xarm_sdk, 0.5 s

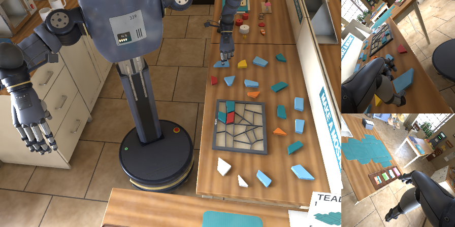R 481 -337 405, 0 0 -100, 100 0 0, 96, tips 15 -12 123, 21 106 124, 4 106 125, -13 107 122, -28 104 102. L 34 471 32, 2 -1 -100, -90 44 -2, 38, tips 15 -10 115, 15 -84 116, 6 -43 74, -10 -40 66, -21 -39 60. Base. Camera 1034 -128 978, -62 17 -76, 36 93 -9
right.set_servo_cartesian([481.1, -337.2, 405.4, 180.0, 0.0, 90.0])
right.set_gripper_position(850)
right.move_thumb(15.0, -12.0, 123.1)
right.move_index(21.1, 105.6, 124.2)
right.move_middle(4.0, 106.3, 125.3)
right.move_ring(-12.5, 106.7, 121.6)
right.move_little(-28.2, 104.4, 102.2)
left.set_servo_cartesian([33.9, 471.5, 31.9, -178.8, 0.2, -116.4])
left.set_gripper_position(339)
left.move_thumb(15.0, -10.2, 115.0)
left.move_index(15.1, -83.5, 115.6)
left.move_middle(6.2, -43.4, 74.2)
left.move_ring(-9.9, -39.8, 65.6)
left.move_little(-21.4, -38.7, 59.6)
base.move(0.0, 0.0, 0.0)

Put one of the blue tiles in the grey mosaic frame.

right.set_servo_cartesian([481.3, -336.5, 405.3, 180.0, 0.0, 90.0])
left.set_servo_cartesian([34.0, 471.3, 10.8, -178.9, -0.3, -115.8])
left.set_gripper_position(271)
left.move_thumb(16.0, -15.2, 108.0)
left.move_index(16.1, -78.6, 108.6)
left.move_middle(6.2, -43.4, 74.3)
left.move_ring(-9.9, -39.9, 65.8)
left.move_little(-20.9, -38.7, 59.0)
base.move(0.2, 0.0, 0.0)
